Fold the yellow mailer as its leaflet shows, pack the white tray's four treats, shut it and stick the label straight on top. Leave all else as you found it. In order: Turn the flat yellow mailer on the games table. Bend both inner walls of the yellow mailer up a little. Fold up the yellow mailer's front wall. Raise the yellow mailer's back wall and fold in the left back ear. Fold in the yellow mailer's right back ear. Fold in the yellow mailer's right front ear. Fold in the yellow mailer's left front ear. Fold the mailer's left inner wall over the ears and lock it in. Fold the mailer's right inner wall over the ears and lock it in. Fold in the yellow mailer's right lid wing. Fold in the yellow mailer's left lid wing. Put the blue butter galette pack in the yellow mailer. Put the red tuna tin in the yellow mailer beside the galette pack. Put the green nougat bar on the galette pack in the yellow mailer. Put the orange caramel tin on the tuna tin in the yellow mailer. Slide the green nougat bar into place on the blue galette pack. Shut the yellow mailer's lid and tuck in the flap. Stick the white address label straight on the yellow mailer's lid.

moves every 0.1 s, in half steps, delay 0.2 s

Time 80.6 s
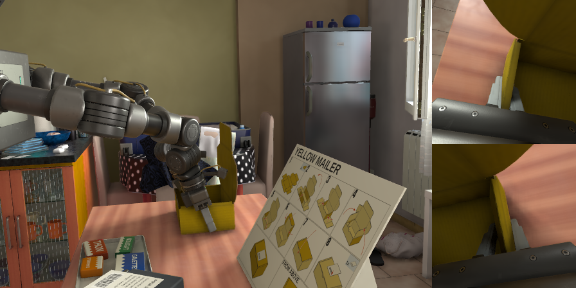C509 R493603542531595510516505401027e438518488 L488602595551586507514500401009e426515640

hold
R506502491495504499500
hold
hold
R505500490497502488500e501496486 L503512512
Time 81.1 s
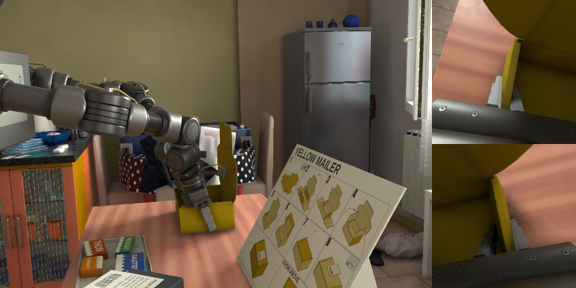C509 R493603542531595507515502401026e438517490 L488602595551586506514499401009e426515640

R506500487499502479500 L502512515
R507498484500502472500 L503514517
R508498483500502469500 L504518521
R510498485499500468500 L503520524
R511498487501500467500
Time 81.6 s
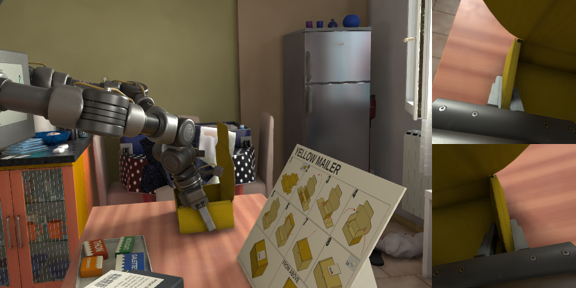C509 R492602541540591507514502401023e437518485 L488601595555583507513499401009e426515641

R510500489502498473500 L504524526
hold
hold
R508512502502496485497 L506522517
R509522506 L507522512
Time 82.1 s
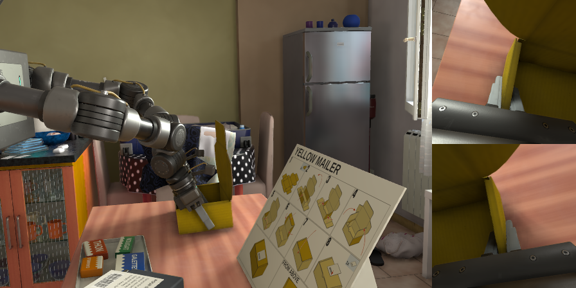C509 R492601539548587506513500401009e437519482 L488601595554584506513499401009e426515641

R510530508
R511540507502496487506 L506520510
R511544507
R511546507502498487510
R508546505
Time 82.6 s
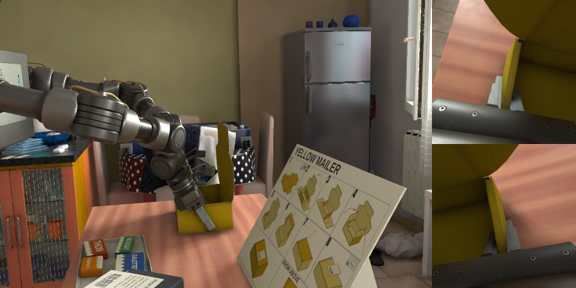C509 R493603540550587507514500401010e436520482 L487602595550586507514500401009e426515640

hold
hold
R507544503
R507544503500500488490
hold
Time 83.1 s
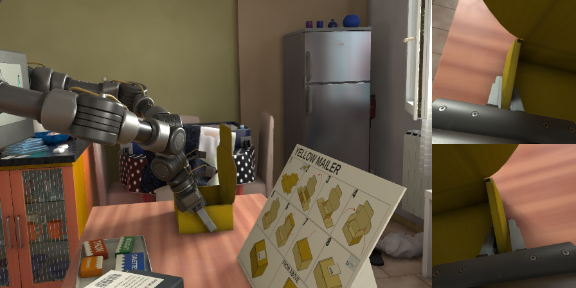C509 R493603540550586508514501401020e436520482 L487603596550586507514500401009e426516640

hold
hold
hold
hold
hold
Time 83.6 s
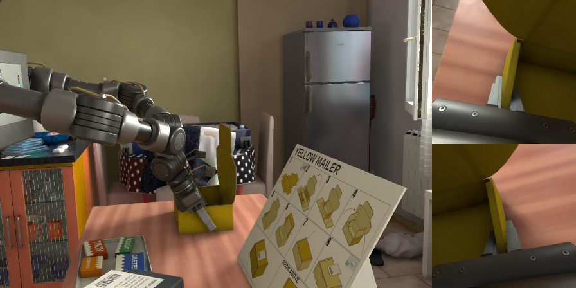C509 R493603540550586507514500401010e436520482 L487603596550586507514500401009e426516640

R507540503501500490510
R507534503501500490516e496514498
R507514503 L511516507
R504490502501498490500 L512520509
R492472502502492487500 L512524509
R478454499502484487500 L512528509
R461434493502474487500e494458429 L511528507
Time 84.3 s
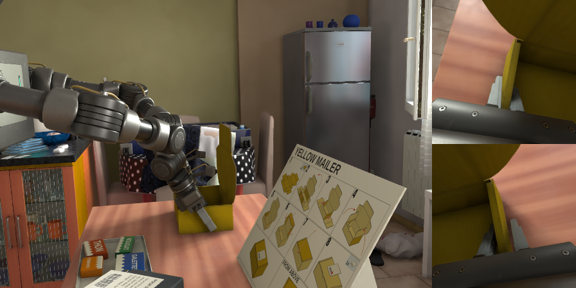C509 R492600541552585509516500401026e437518480 L487603596550586507514500401009e426516640

R455418488503468486500e488448414
R473410472504464488500e478442399
R504412456505462490524
R548426448506462491500
R580444454506462491500
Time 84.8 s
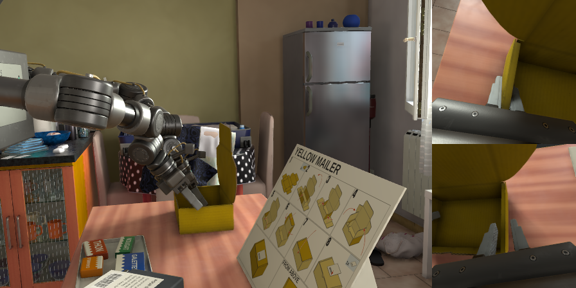C509 R484581536557579524539500408026e432506457 L487603596551586507514500401009e426516640

R605466481506462491500
R610484508506464491500e509500518
R596498524505470492500e520502541
R572500522504478495500
R541504513
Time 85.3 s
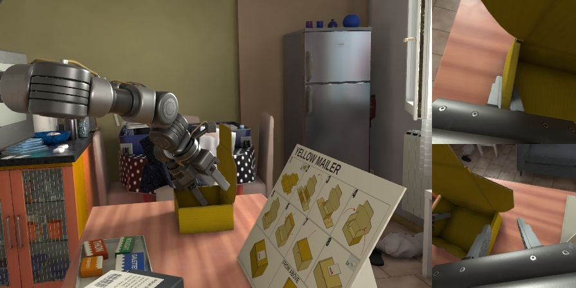C509 R506569531550572548569500427050e431504453 L487603596551586507514500401009e426516640

R519504505502496499500
hold
hold
hold
hold
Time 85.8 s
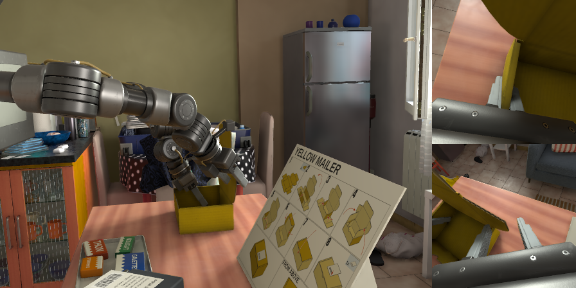C509 R510569532549570552573500431050e432504456 L487603596551586507514500401009e426516640

R508508505
R510512505
R512512504 L511528507500500493495
hold
hold
hold
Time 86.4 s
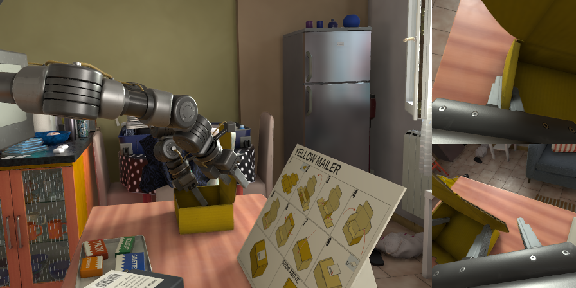C509 R511570533549570552573500431050e432505457 L487603596551586507514499401009e426516640

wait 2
R493506511
R477506521
R460506522500508500500
R453506519498516501490
R453510524499526503500
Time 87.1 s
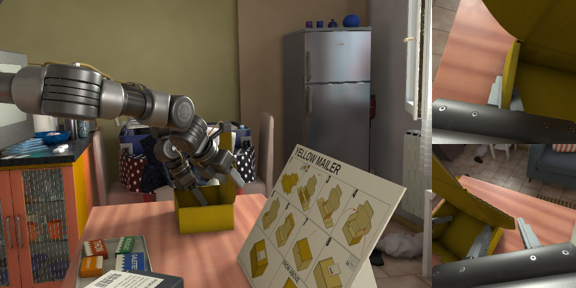C509 R505570535551570549569499428051e432505455 L487603596551586507515499401009e426516640

R461514536499534503479e509502518
R472516550501538502500e519506542
R486518558501540502500e527510568
R499524559501540502500e529518586
R509524560501538502500e527514603
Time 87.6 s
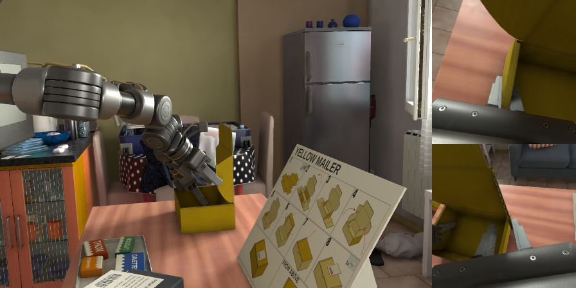C509 R496571542563570533546499411031e434506461 L487603596551586508516500401009e426516640

R520526560501534502500
R533526557499532503500
R542526542499524503500
R546524530499518503500
R544518515
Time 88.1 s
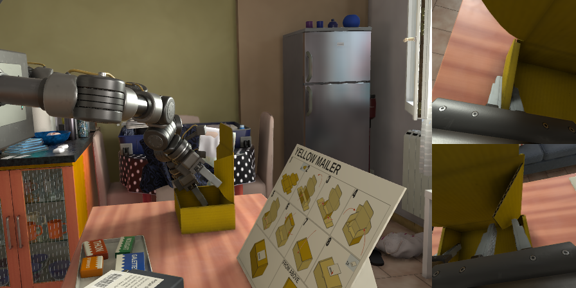C509 R501576556570571512518500402030e439510486 L487603596551586508516500401009e426516640

R540512508
R528508504500500500500
R515508502
hold
hold
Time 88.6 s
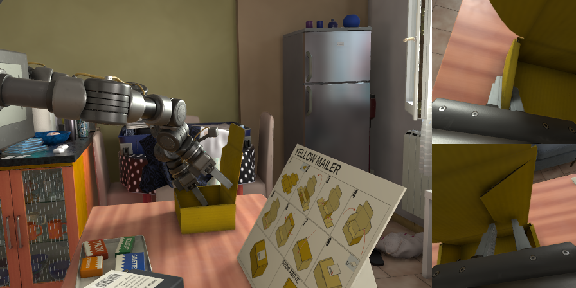C509 R506577557570571510515500401030e439512492 L487603596551586508516500401009e426516640

R487500498499500503500
R463494492499500505500e502490480
R436488483501498509500e499486468
R420488472500498512500e498486459
R426500447498500513500
R441520426497500514500
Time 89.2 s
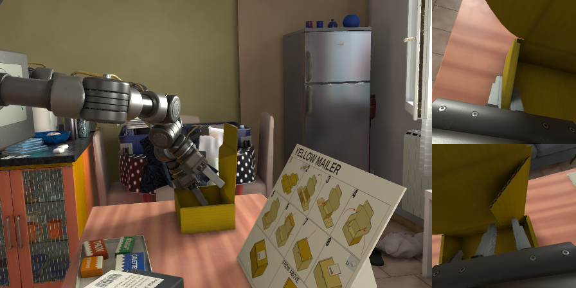C509 R496575555567573511515500401030e439510486 L487603596551586508516499401009e426516640

R472556431497498514500
R499584449497498514500
R526602477498500513500e489544490
R543600497498500513500 L509528504
R545582508499498510500
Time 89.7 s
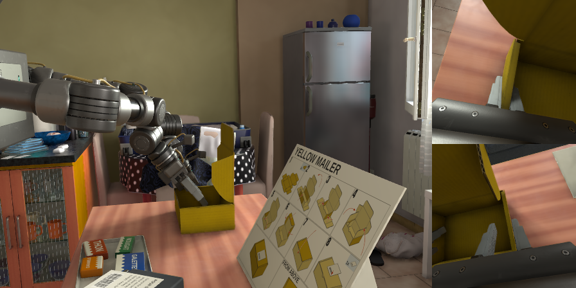C509 R486585540559580510516500401030e436517474 L487603596551586507515500401009e426516640

R535562507500498507500 L509528504502500492500
R522556505
R513550502499500503500
R507536500
R506534499498500501470
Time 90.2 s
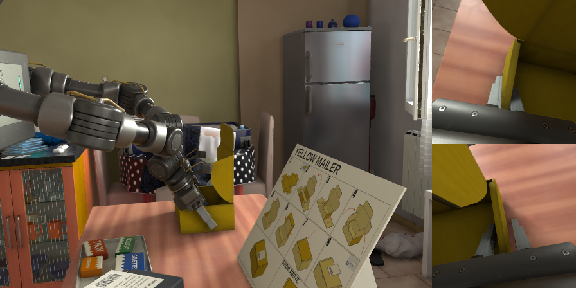C509 R494602541554584510517501401030e435523479 L488603596550586507515500401009e426516640

hold
R509532499
hold
hold
hold
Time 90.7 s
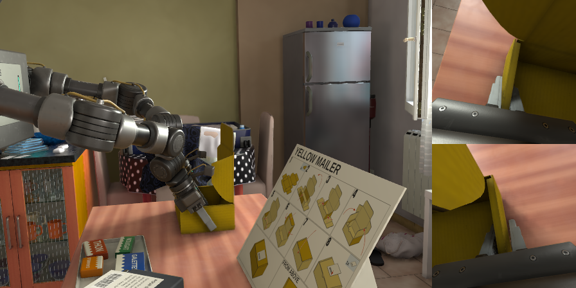C509 R493602541551585509517500401010e435524480 L487603596550586507515500401009e426516640

L509520504502502492517
L509506504
L504490502501504490500
L490476499501510490500
L474456495501516490500e497466542
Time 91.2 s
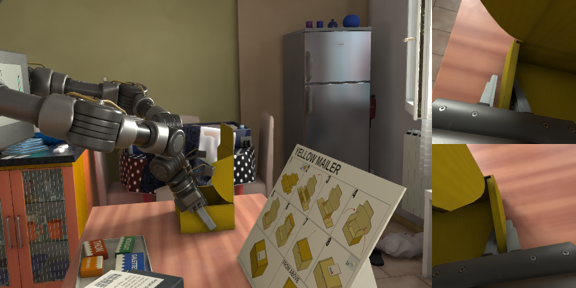C509 R493602541551585509517500401009e435523480 L487602596552585507514500401026e426516641

L458440493501524490500e494454553
L453430496501528490500e491448562
L458424507499530491500e483448571
L479422527499530491524e475446586
L510432550499530491500e461454598
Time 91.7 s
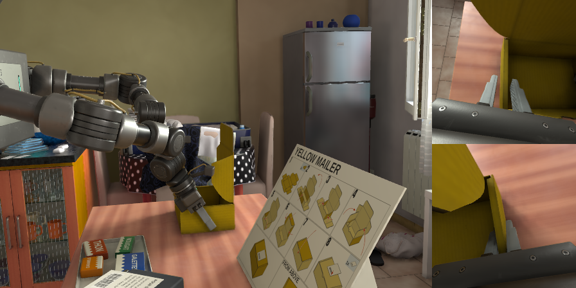C509 R493602541551585509517500401009e435523480 L476585596560580496493500400026e424504655

L540444562498530492500
L564458559498530492500
L587472543497530490500
L601488520497530490500
L596500505496528493500e504508495
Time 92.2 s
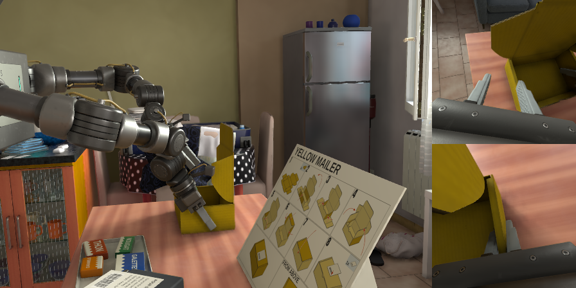C509 R493602541551586509517500401009e435523480 L485570609563574479468500405050e414498676

L578502497497522495500
L553504498498514497500
L528506497
L513506499
hold
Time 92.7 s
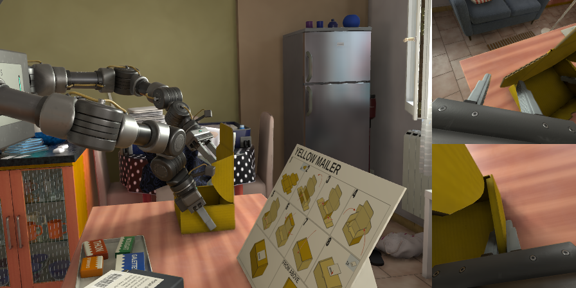C509 R493602541550586509517500401009e435523480 L500570610562571466452500412050e415500673

L507506500500500500500
L506506499
hold
L499508491
L488510479
L473510472501494502500
L461508467500488500500
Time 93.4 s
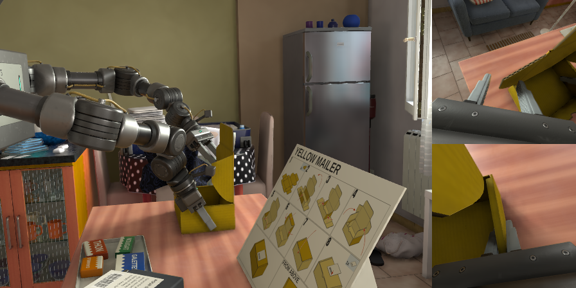C509 R493602541550586509517500401009e435523480 L499570608562571466452500412050e415500673

L460508466500478500490
L466512460499470503500e520498464
L482514450499464503479
L495516442499460503500
L509520441498458501500
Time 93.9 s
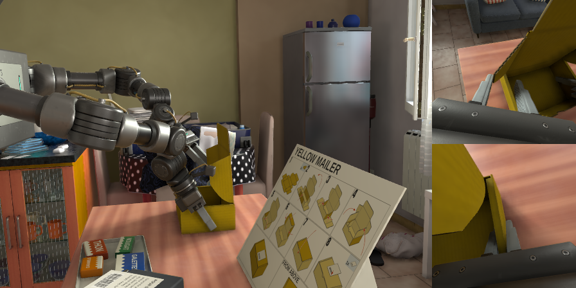C509 R494602541550586507515500401009e435523481 L488571598569571484476501403031e418500668

L521524443498460501500
L534530444499462503500e535522376
L546528449499466503500e525524384
L547522462501472502500e514530407
L546522479500478500500e504534434
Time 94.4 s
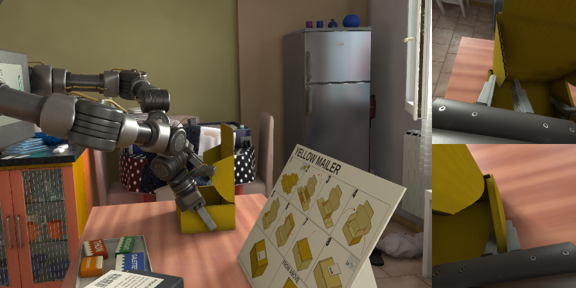C509 R494602541550586508515500401009e435523481 L493574586571571505507500400031e428505640

L547520493498486501500
L549516503
L541512506
L526508505
hold
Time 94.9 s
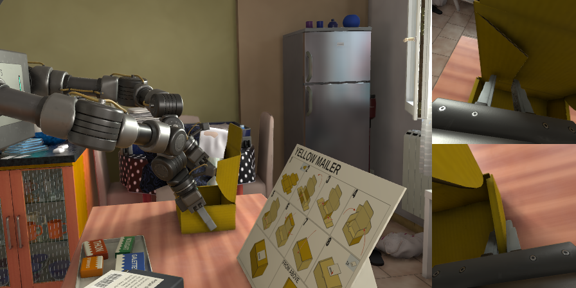C509 R494602541550586508515500401009e435523481 L503577584569571512518500402030e429510630

hold
hold
L489502497499504503500
R507528500501496490521 L466498495500506507500
L438494491499510510500e498488524
R505526501 L419492490498512513500
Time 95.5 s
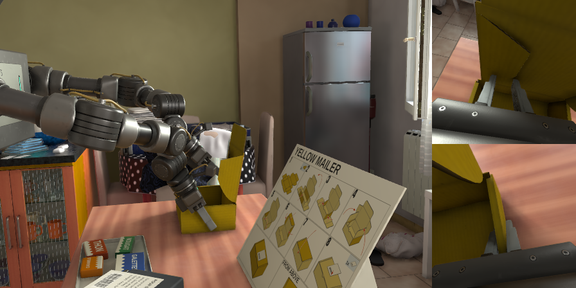C509 R494602541550586508516500401009e435523481 L500577584568572510515500401030e428509632

R503510498e497502483 L412490505499514514500
R496492498e499490482 L418490526500514516500e495474554
R483464499 L434492557500512516500e489464574
R468434498 L446492580499512514500e478470595
R460414496501500495500 L456492592499514514500e468480609
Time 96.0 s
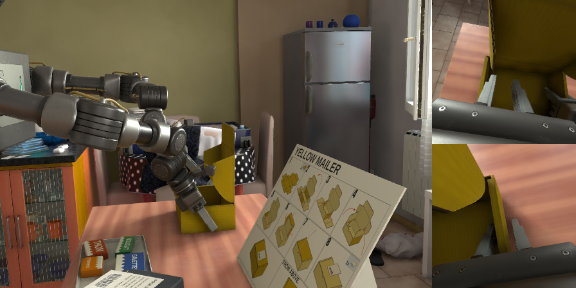C509 R493600540552585509517500401030e436521478 L480574588560580503504500400030e427504645

R457416495 L462496596500514516500
R462434495500494500500 L468496597500514516500
R463456490500486500500 L470498593501512513500
R459462476500476500500 L476498576502510511500
R452456459500466500500 L481498554501508509500
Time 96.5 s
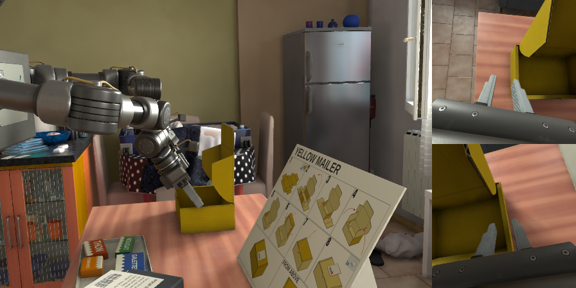C509 R483583539553584511520500402030e436512471 L471573610551586496493500400030e417501671

R451464439499448503500 L489498528
R454482425499430505540
R460498419499424505540
R461504416498424504540e427490388
R460506419498430504538
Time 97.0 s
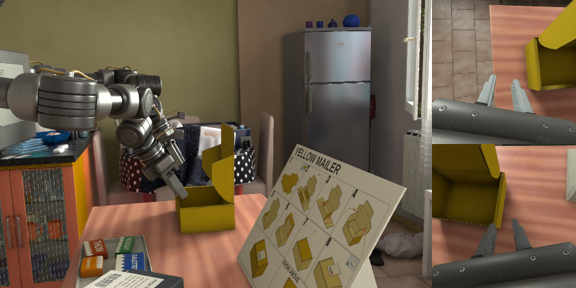C509 R471576524540585533564500423037e424509442 L468572619546588494488500401030e412500678

R460504419497434502500
R460506419497440502500
R460508419497446502500
R462508418497452502500
R462510418497456502500
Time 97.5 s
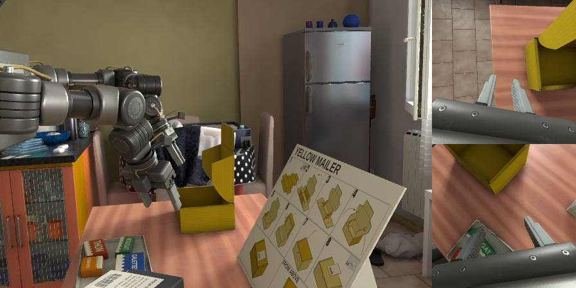C509 R461577503515587547595500469075e410506425 L468572619546588495489500401030e412500678

R462516422496460500500
R462526425494464501500
R469544437494468501500
R476560449496472500500e495508499
R487562471496478500500
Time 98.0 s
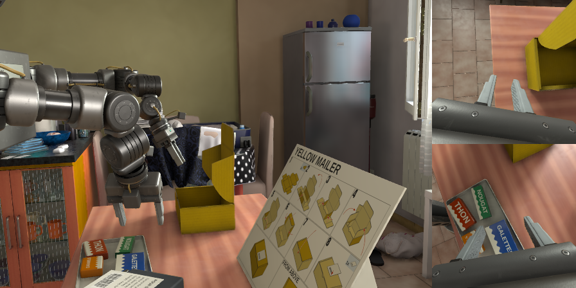C509 R452581484499589546600500501075e403505419 L468572619546588495489500401030e412500678

R493550488497484499500
R497528499497492499500
hold
R500500500
hold
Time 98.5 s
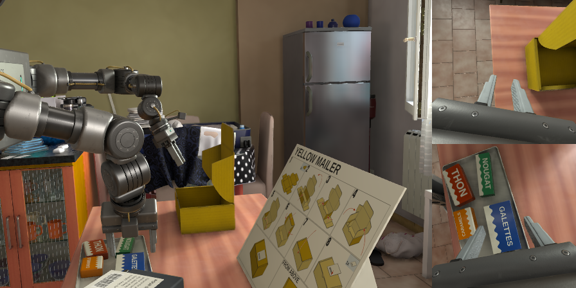C509 R450593479493590543599501516075e405507420 L468572619546588495489500401030e412500678

hold
hold
R498498501 L498500501
R495496499
R493494497 L497498502
hold
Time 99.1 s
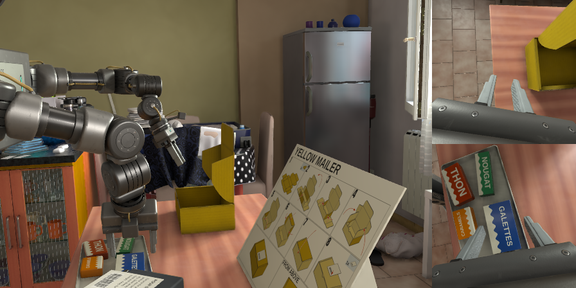C509 R450593479493590543599501515075e404507420 L468572619546588495489500401030e412500678

hold
hold
R497506502
R495516503500498500500
R492528502 L500500500
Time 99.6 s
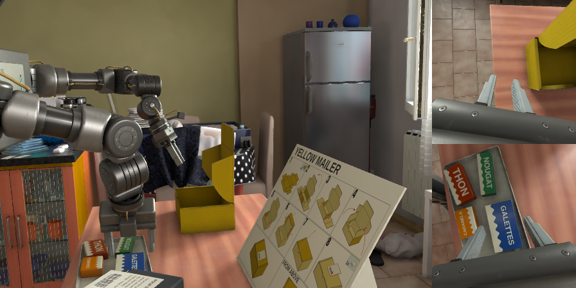C509 R449593479493590543599500516075e404507420 L467572619546588495489500401030e412500678

R494534501
R498530501
R498522501500498500500
R500512500
R500504500499500498495
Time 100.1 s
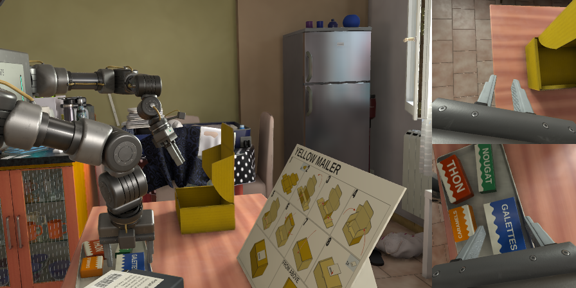C509 R448600479492590543599501517075e405511421 L467572619546588495489500401030e412500678

R500500500
hold
R500500500500500500495
hold
R500500500500500500495
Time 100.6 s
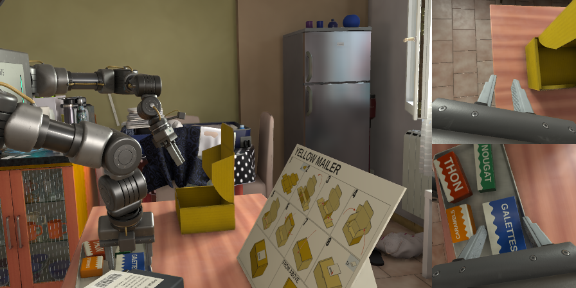C509 R448600479493590543599500517065e404511421 L467572619546588495489500401030e412500678

hold
R500500500500500500495
hold
R498500501500500500495
R498496501
R500476500502496499500
R501450502502492499500
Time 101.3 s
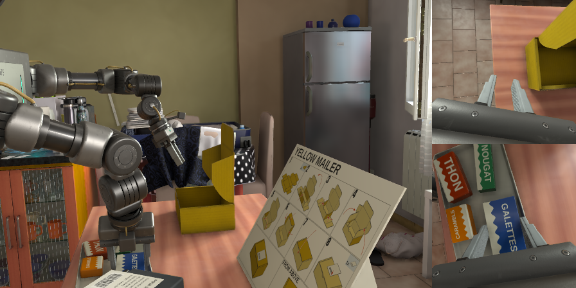C509 R448600479492590543599500517061e404511421 L467572619546588495489500401030e412500678

R501418506
R506396513498504501500
R516398537501518502500e503458498
R523420565501530502500e518468510
R534452591500538500500
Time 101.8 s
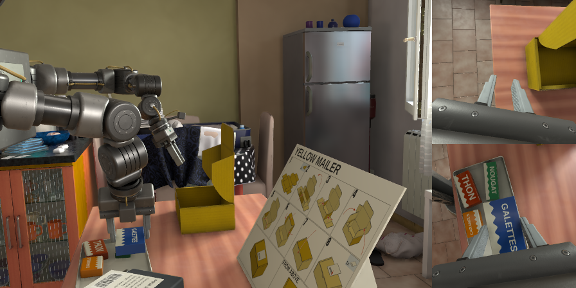C509 R449580482494590543599500515061e404502419 L467572619546588495489500401030e412500678

R543478605500542500500
R544494611501546502500
R544498611500548500500
R543498610502552499500
R543500610502556499500e562506579
